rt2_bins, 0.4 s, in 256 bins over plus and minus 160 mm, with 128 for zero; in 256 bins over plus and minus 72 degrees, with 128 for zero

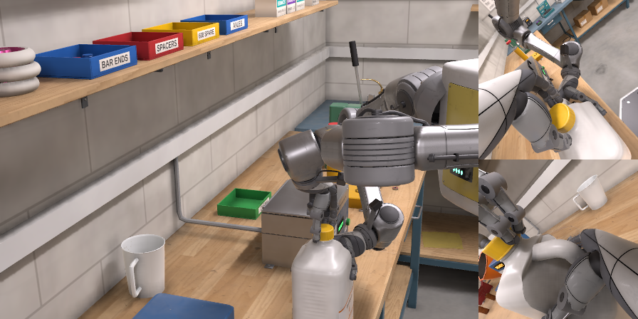R 320 -251 160, 67 69 -27, 68 -71 -15, 104, tips 8 -13 131, 25 119 132, 7 116 135, -10 120 128. L 327 -245 269, 1 1 -100, 75 66 1, 56, tips 13 -15 134, 25 -86 135, 7 -86 135, -11 -43 71. Camera 1002 866 853, -38 -87 -31, -91 41 -3

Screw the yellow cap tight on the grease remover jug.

0 128 128 128 128 128 128 10 128 128 128 128 128 128 128 128 128 128 128 128 127 128 128 128 128 182 118 128 128 128 128 128 128 128 128 128 128 128 128
